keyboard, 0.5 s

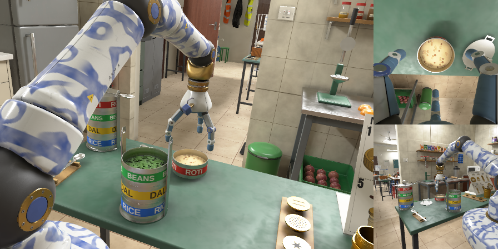R 49 358 811, 0 100 0, -66 0 75, 130, tips 0 -73 146, 63 36 147, -63 36 147. Base. Camera 474, 3 37 93, 100 -9 0

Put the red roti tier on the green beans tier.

> a1 f23 q1
